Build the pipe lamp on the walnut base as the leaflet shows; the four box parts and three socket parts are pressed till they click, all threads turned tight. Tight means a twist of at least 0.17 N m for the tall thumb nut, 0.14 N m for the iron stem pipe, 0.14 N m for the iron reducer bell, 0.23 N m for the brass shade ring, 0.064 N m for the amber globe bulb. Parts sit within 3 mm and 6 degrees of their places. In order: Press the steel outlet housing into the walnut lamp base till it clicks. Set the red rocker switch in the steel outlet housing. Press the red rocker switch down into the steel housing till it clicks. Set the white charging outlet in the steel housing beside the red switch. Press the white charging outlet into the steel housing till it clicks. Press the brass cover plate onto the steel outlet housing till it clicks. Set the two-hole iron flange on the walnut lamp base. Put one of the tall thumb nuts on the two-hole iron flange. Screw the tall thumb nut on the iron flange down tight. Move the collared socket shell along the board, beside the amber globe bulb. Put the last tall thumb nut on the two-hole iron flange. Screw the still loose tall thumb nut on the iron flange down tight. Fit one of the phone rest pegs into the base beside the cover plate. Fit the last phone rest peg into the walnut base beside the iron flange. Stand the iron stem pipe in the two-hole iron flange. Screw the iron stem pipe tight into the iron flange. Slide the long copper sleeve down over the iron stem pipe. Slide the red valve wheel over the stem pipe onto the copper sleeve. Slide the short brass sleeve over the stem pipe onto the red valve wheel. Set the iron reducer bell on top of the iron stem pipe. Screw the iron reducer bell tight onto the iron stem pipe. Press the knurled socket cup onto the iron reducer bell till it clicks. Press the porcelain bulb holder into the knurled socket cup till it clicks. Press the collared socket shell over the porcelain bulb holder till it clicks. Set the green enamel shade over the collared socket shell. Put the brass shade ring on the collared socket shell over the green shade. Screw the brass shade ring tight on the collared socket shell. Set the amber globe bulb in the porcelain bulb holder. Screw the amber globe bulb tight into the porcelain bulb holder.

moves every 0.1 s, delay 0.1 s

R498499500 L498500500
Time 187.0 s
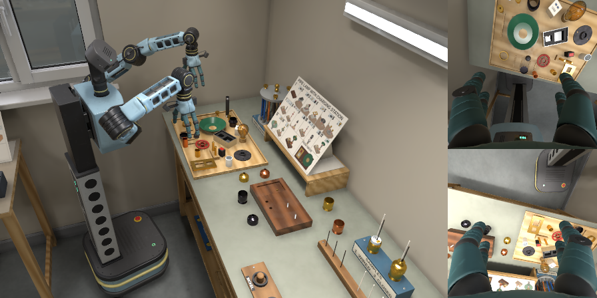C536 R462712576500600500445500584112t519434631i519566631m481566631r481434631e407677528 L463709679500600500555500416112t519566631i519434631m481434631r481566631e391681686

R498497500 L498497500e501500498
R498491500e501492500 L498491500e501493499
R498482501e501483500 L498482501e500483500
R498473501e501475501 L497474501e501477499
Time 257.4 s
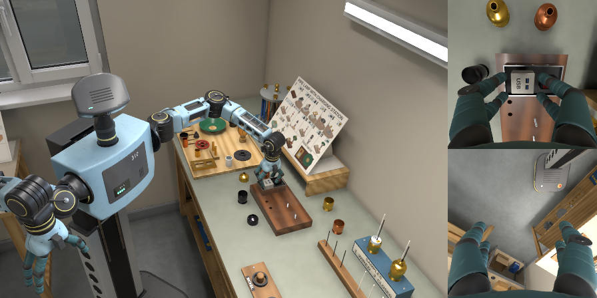C536 R404687388500600500552500586112t519434631i519566631m481566631r481434631e336652416 L549768558498600509594499534047t519532631i519468631m481468631r481533631e490696597

L498498501490500497500
hold
L499499500
hold
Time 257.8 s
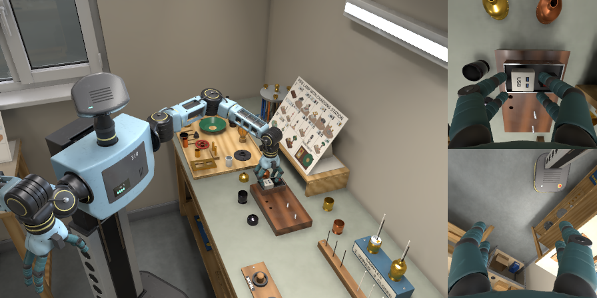C536 R404687388500600500552500586112t519434631i519566631m481566631r481434631e336652416 L549767558500600500594500534048t519532631i519468631m481468631r481533631e487696599

hold
hold
L499499500505500501500t500488500i500512500m500512500r500488500
L499499499514500504500
L500500498517500505500t500487500i500512500m500512500r500488500
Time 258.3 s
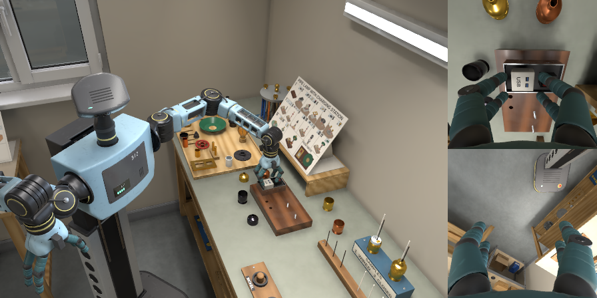C536 R404687388500600500552500586112t519434631i519566631m481566631r481434631e336652416 L549767558500600501594500534044t519530631i519470631m481470631r481531631e487696599

L500502498t500498500i500502500m500502500r500497500
L499503499t500495498i500507498m500507498r500493498
L498504501502500500500t500496500i500505500m500505500r500495500
L498504501
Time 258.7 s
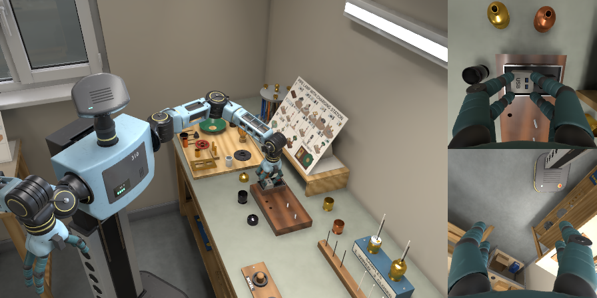C536 R404687388500600500552500586112t519434631i519566631m481566631r481434631e336652416 L550768558495599516594499534023t519519631i519480631m481480631r481521631e492696594

L499505501t500501500i500499500m500500501r500501500
L500506501t500498499i500504498m500506498r500495498
L500507501t500496498i500507497m500509496r500492497
L500508502t500495498i500509497m500511496r500491497
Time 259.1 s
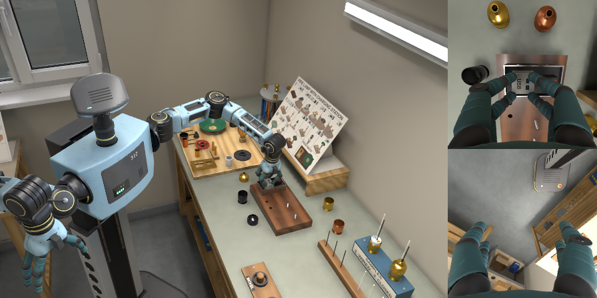C536 R403687388500600500552500586112t519434631i519566631m481566631r481434631e336652416 L549769558496599516594498534015t519516630i519485630m481482631r481516630e492697594

L500508502t500496498i500508497m500511496r500491497
L501509503t500497499i500506498m500512497r500493498
L502510503t500497499i500505498m500512496r500494498
L503511503t500497499m500512496
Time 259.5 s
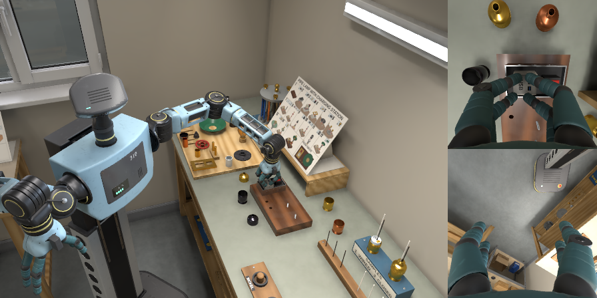C536 R403687387500600500552500586112t519434631i519566631m481566631r481434631e336652416 L548769557496599515594499533001t519511628i519494627m481485629r481507627e492697594

L503512503
L504513504
L505514503m500510498
L505514503
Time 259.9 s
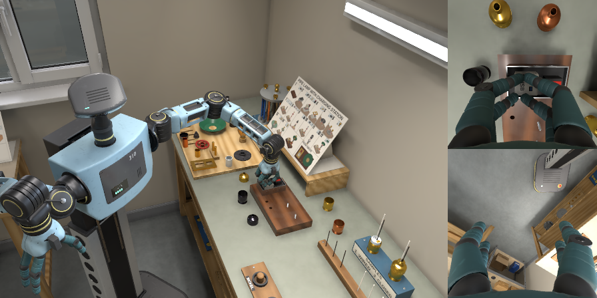C536 R402687388500600500552500586112t519434631i519566631m481566631r481434631e336652416 L548770558496599515594499533000t519509628i519495626m481486627r481505625e492697594

L504503501500500500500
L505503502501500500500
hold
hold
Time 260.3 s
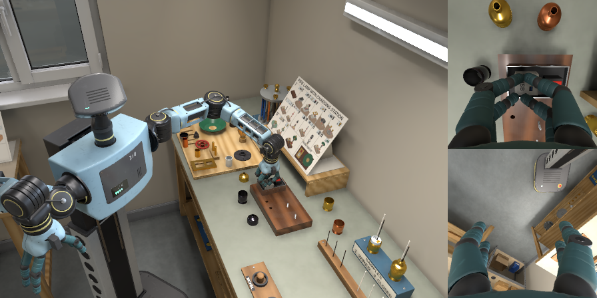C536 R403687388500600500552500586112t519434631i519566631m481566631r481434631e336652416 L548769558495599514594500533000t519509628i519495626m481486628r481504626e492697594

hold
Lm500512496
L504503502502499499500t499500500i500501500m500511497r500501501
L504496502t500510502i500490503m500499500r500512504
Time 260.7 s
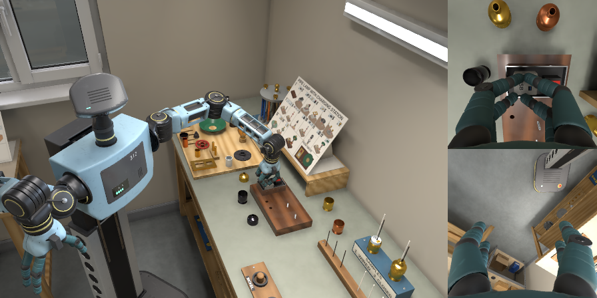C536 R403687388500600500552500586112t519434631i519566631m481566631r481434631e336652416 L548769558495599515594500533000t519509628i519495626m481485629r481504626e492697594

L502489504501498499500t500527504i500470505m500480503r500531506
L493485509501493500500t500536503i500459504m500469502r500541504
L479484515500488500500t500529501i500465502m500470501r500534502
L463488525500481500500
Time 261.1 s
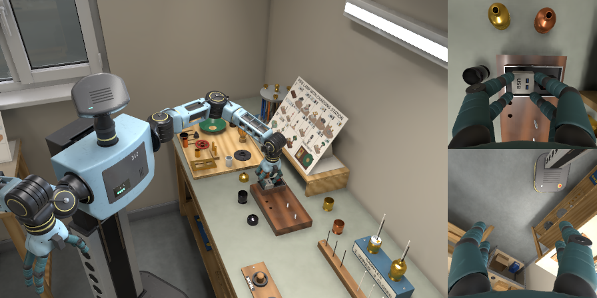C536 R404687388500600500552500586112t519434631i519566631m481566631r481434631e336652416 L549767559495599516594499535043t519532632i519473631m481471632r481527632e491697595

L452494533499475499500i500491499m500491499
L443500539499469499500
L438504543498464499500m500499500
Re499500500 L436506545497461499500e428499533
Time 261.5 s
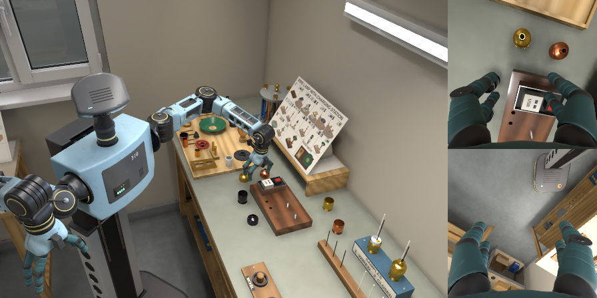C536 R403687388500600500552500586112t519434631i519566631m481566631r481434631e336652416 L533764570493599513579498562079t519548631i519452631m481452631r481547631e473695608

L435507546497459498500e422500527
L433509545497458498500e417500520
L433510545498457497500e415497511
L434510544498458497500e415495502
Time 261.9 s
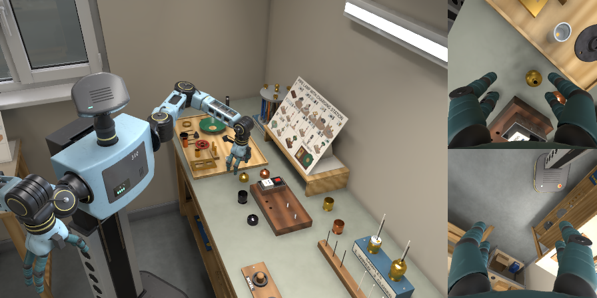C536 R404687388500600500552500586112t519434631i519566631m481566631r481434631e336652416 L514767583491599507548498588079t519548631i519452631m481452631r481548631e454695615

L436509543498460497500
L441509540499464497500e429478488
L446509536499469498500e453450484
L453509532500474498500e488417481
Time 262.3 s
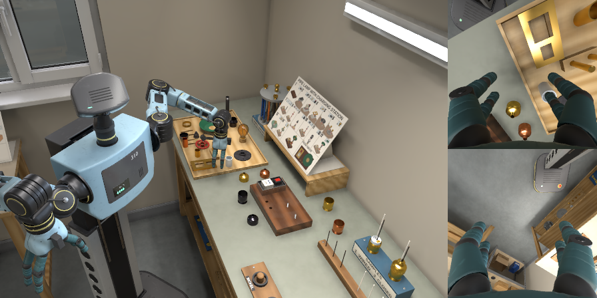C536 R403687388500600500552500586112t519434631i519566631m481566631r481434631e336652416 L493770597494600501504500600079t519548631i519452631m481452631r481548631e426693615

L461509527500478497500e519402477
L471510522501482497500e531422479
L479514516502486496500e530453485
L488516510e523480494
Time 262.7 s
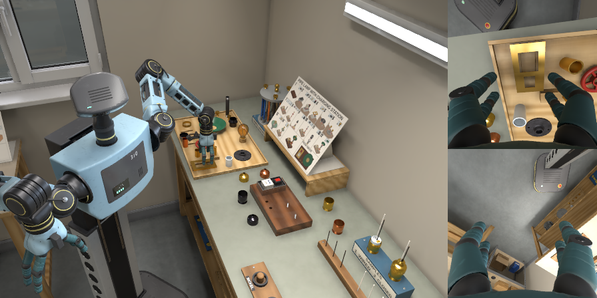C536 R403687388500600500552500586112t519434631i519566631m481566631r481434631e336652416 L478774607498600499474500597079t519548631i519452631m481452631r481548631e428662607

L494516505501496498500e519493500
L497511502500499499500e513499502
hold
hold
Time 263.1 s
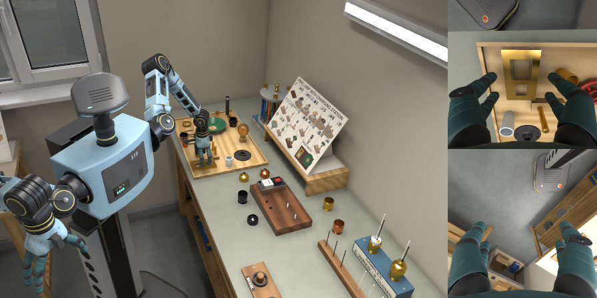C536 R403687388500600500552500586112t519434631i519566631m481566631r481434631e336652416 L476779609500600500469500595079t519548631i519452631m481452631r481548631e433661607

L500500499
hold
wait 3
L501501500
hold
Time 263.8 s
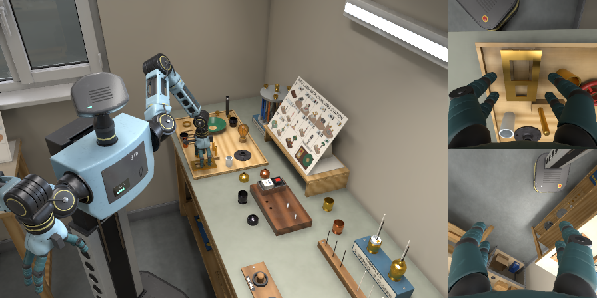C536 R403687388500600500552500586112t519434631i519566631m481566631r481434631e336652416 L476779609500600500469500595079t519548631i519452631m481452631r481548631e433661607

hold
hold
L502508499499500503500
L503515499498499506500
L503520499498499506500
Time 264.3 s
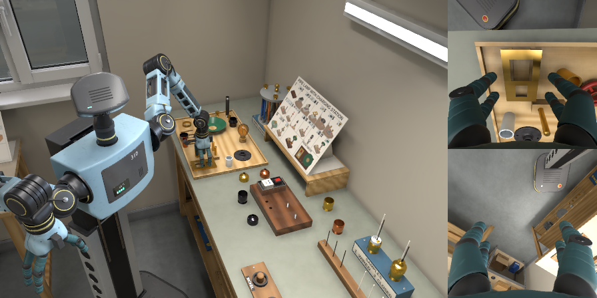C536 R403687388500600500552500586112t519434631i519566631m481566631r481434631e336652416 L477780609499600499469500595079t519548631i519452631m481452631r481548631e436663608

L502520500
L501515500
L500510500
hold
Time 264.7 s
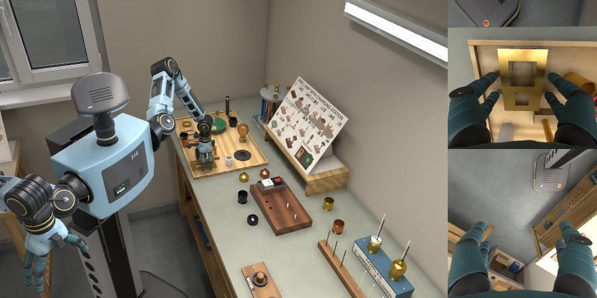C536 R404687388500600500552500586112t519434631i519566631m481566631r481434631e336652416 L477786609494600498469500595079t519548631i519452631m481452631r481548631e441666610

hold
hold
hold
L499501499499501501500
hold
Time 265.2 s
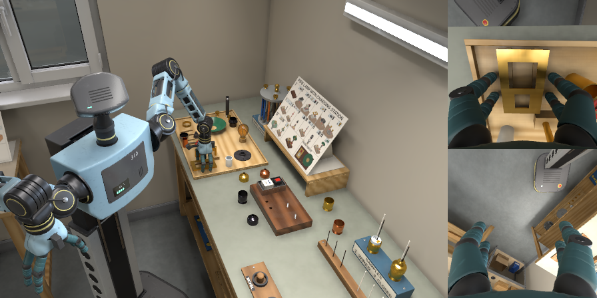C536 R403687388500600500552500586112t519434631i519566631m481566631r481434631e336652416 L477787609495600498469500595079t519548631i519452631m481452631r481548631e442666610

hold
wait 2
Lt500488500i500512500m500512500r500488500
hold
Lm500512500r500488500
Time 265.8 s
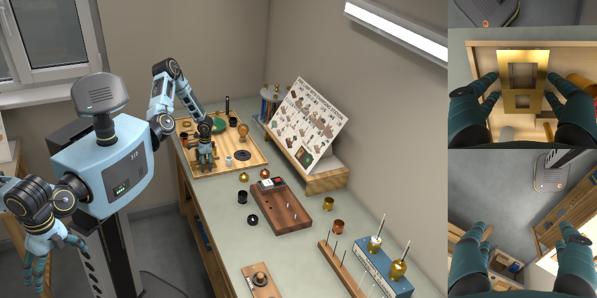C536 R403687388500600500552500586112t519434631i519566631m481566631r481434631e336652416 L477787608494600498470500595076t519546631i519454631m481452631r481548631e442666610

Lt500502500i500499500m500505500r500495500
Lm500499500r500495500
Lr500499500
Lt500493500i500511500m500510500r500490500
Lt500485498i500521498m500521498r500480498
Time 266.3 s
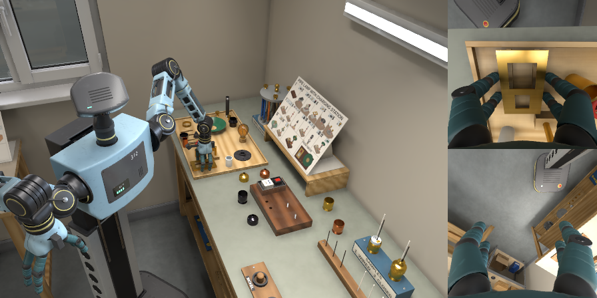C536 R403687388500600500552500586112t519434631i519566631m481566631r481434631e336652416 L477787608494600498469500595067t519541631i519458631m481458631r481542631e441666610

Lt500481497i500528495m500529495r500471495
Li500527495m500527495
Li500528495m500527495
L500501500r500474496
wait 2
L500496500
L500489500
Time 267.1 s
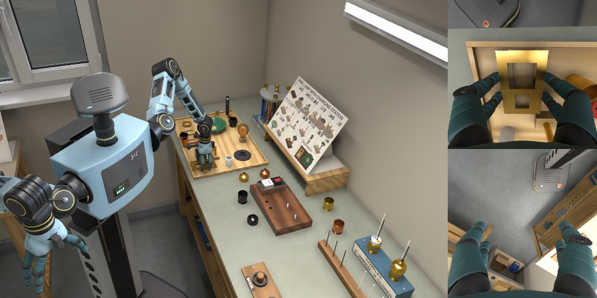C536 R403687388500600500552500586112t519434631i519566631m481566631r481434631e336652416 L477787608494600497469501595063t519539631i519460631m481460631r481539631e441666610

L501477500e482489494
L501464498
L512459492
L530463480
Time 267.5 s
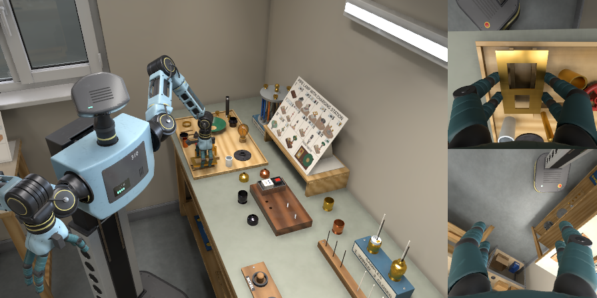C536 R404687388500600500552500586112t519434631i519566631m481566631r481434631e336652416 L478779608494600497469501595063t519539631i519460631m481460631r481539631e437663609

L550473470500499500500e519501502
L564482462500499499500e535512507
L571487459e543519509
L573489457500499498500e548524508
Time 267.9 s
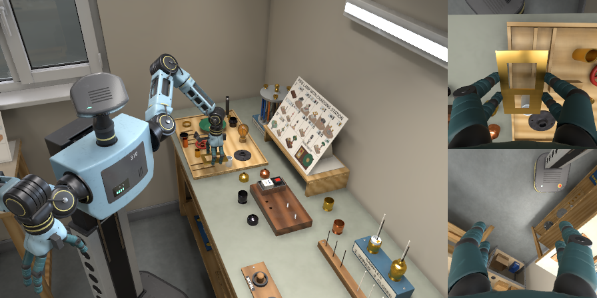C536 R403687388500600500552500586112t519434631i519566631m481566631r481434631e336652416 L496769597494600498469500595063t519539631i519460631m481460631r481539631e444663609

L573489457e551530506
L572489456500499497500
L572489456
L572490456501499497500
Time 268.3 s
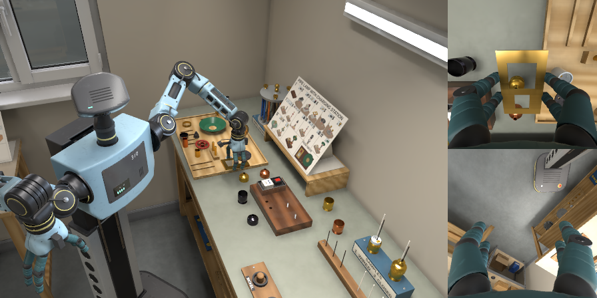C536 R404687388500600500552500586112t519434631i519566631m481566631r481434631e336652416 L521766583495600498468500595063t519539631i519460631m481460631r481539631e462674610

L569492458
L565495460501499497500
L558497464
L551499469500499497500
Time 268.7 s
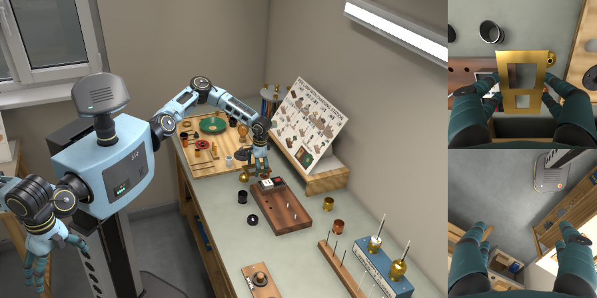C536 R404687388500600500552500586112t519434631i519566631m481566631r481434631e336652416 L543764570497600499467500594063t519539631i519460631m481460631r481539631e479691605

L543501474501500497500
L535503479501500497500
L524506485501500497500
L513510492
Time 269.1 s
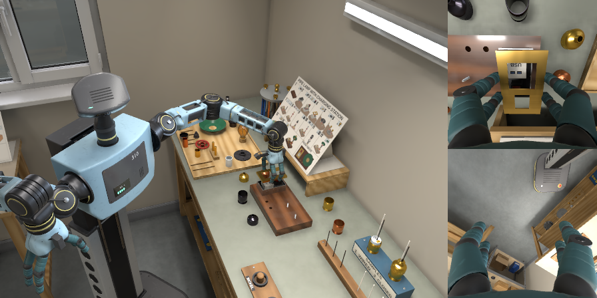C536 R404687388500600500552500586112t519434631i519566631m481566631r481434631e335652416 L555764563498600499467500594063t519539631i519460631m481460631r481539631e487701599

L505511497
hold
L499503500
hold
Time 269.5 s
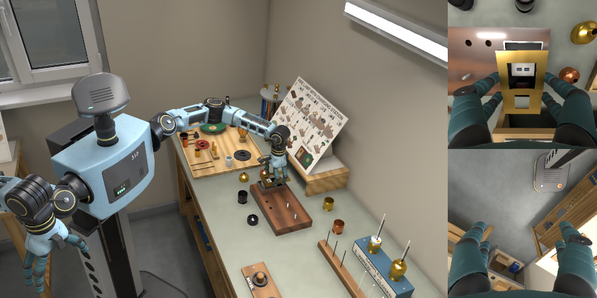C536 R404687388500600500552500586112t519434631i519566631m481566631r481434631e335652416 L558768561500600500467500594063t519539631i519460631m481460631r481539631e490705596

hold
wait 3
L498498501
hold
hold
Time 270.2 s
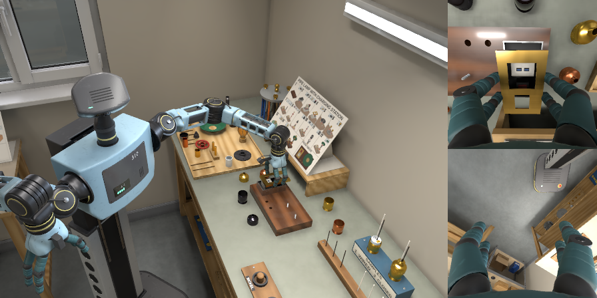C536 R404687388500600500552500586112t519434631i519566631m481566631r481434631e335652416 L557768561500600500467500594063t519539631i519460631m481460631r481539631e489704596

L498499500
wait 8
L493502498499501498500
L487505497497501496500
L487508497
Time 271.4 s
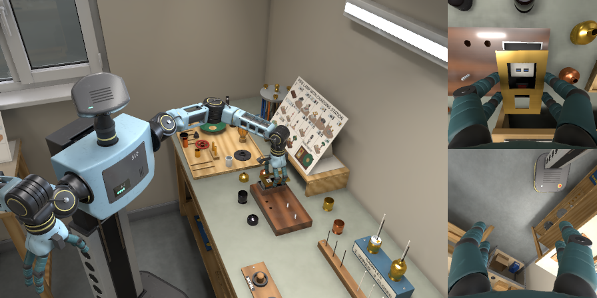C536 R404687388500600500552500586112t519434631i519566631m481566631r481434631e335652416 L556768561501600499467501594063t519539631i519460631m481460631r481539631e488703598

L491507499
L496505500
hold
hold
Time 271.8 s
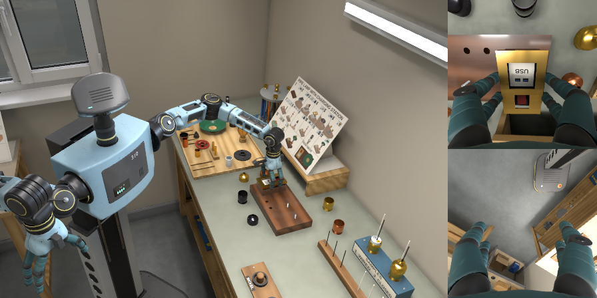C536 R404687388500600500552500586112t519434631i519566631m481566631r481434631e336652416 L554771561503600497467504594063t519539631i519460631m481460631r481539631e487702599

hold
hold
hold
L499501500
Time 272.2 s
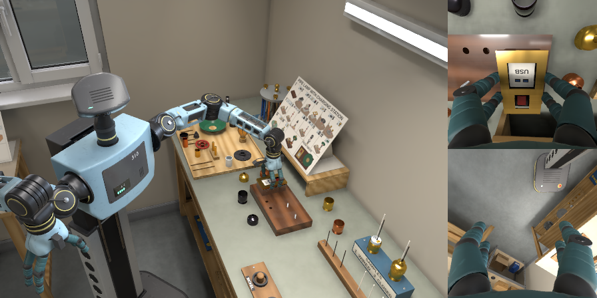C536 R404687388500600500552500586112t519434631i519566631m481566631r481434631e335652416 L554771561503600497467504594063t519539631i519460631m481460631r481539631e486702599

L499503500
L499504500
L499503500
L500501499
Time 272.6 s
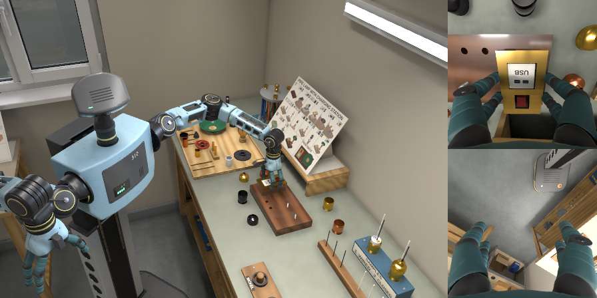C536 R404687388500600500552500586112t519434631i519566631m481566631r481434631e336652416 L554772561503600497467504594063t519539631i519460631m481460631r481539631e487702599

hold
L500499499
hold
L500500500
L500500500501500501500
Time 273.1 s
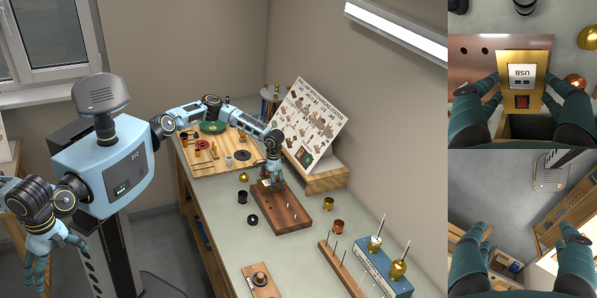C536 R404687388500600500552500586112t519434631i519566631m481566631r481434631e336652416 L554773560503600497468504595063t519539631i519460631m481460631r481539631e487703599

L500501500
L499501500502500502500
L499502500502500502500
L498502500
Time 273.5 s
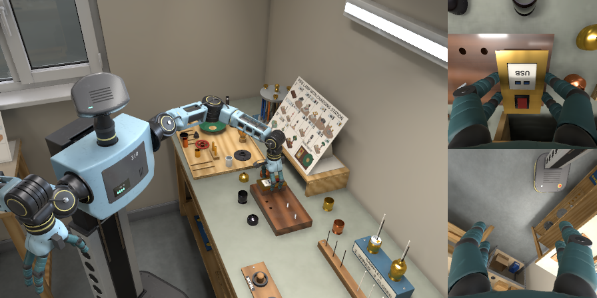C536 R404687388500600500552500586112t519434631i519566631m481566631r481434631e336652416 L554773560501600499468501595063t519539631i519460631m481460631r481539631e488704597

L498502500
L499502500
hold
hold
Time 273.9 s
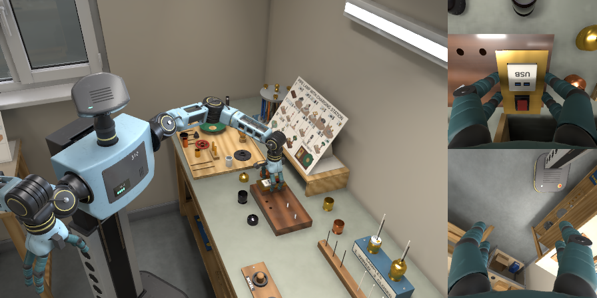C536 R404687388500600500552500586112t519434631i519566631m481566631r481434631e336652416 L554774560501600500468501595063t519539631i519460631m481460631r481539631e488705597

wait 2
L499501500t500475495i500540488m500540488r500461489
L499503500t500468492i500549482m500549482r500452483
L499504500t500467492i500550481m500549481r500451482
L499505501t500467491m500549481r500451481
L499507501
L499508501
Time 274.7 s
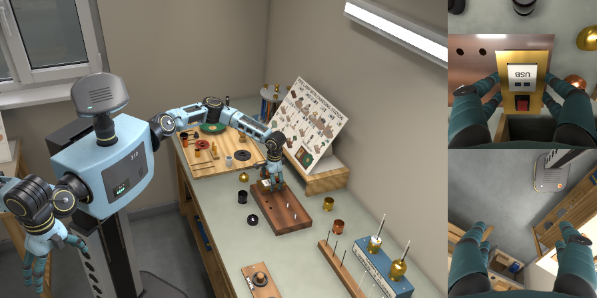C536 R403687388500600500552500586112t519434631i519566631m481566631r481434631e336652416 L554774560501600500468501595062t519538631i519460631m481461631r481539631e488705597

L499509500
L499511500
L499512500
L499512500
